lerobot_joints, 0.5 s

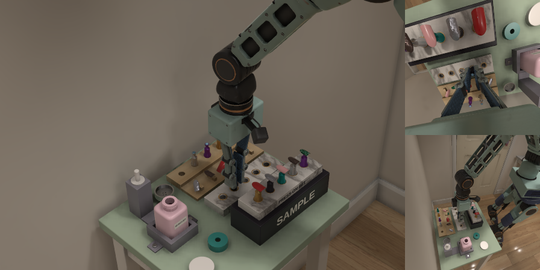R joints -34 49 -8 93 9 37 6, 507 262 56, 3 1 -100, -28 96 0, 11. Torso joints 401. Base. Camera -366 782 990, 69 -36 -63, -49 -87 -4
{"j1.pos": -34.4, "j2.pos": 48.8, "j3.pos": -7.6, "j4.pos": 93.1, "j5.pos": 8.9, "j6.pos": 37.0, "j7.pos": 5.9, "grip.pos": 8, "t1.pos": 401.2, "forward.pos": 0.0, "left.pos": 0.0, "turn_left.pos": 0.0}

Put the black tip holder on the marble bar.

{"j1.pos": -34.2, "j2.pos": 49.9, "j3.pos": -7.4, "j4.pos": 93.1, "j5.pos": 9.0, "j6.pos": 35.8, "j7.pos": 5.9, "grip.pos": 0, "t1.pos": 401.2, "forward.pos": -0.1, "left.pos": 0.0, "turn_left.pos": 0.0}
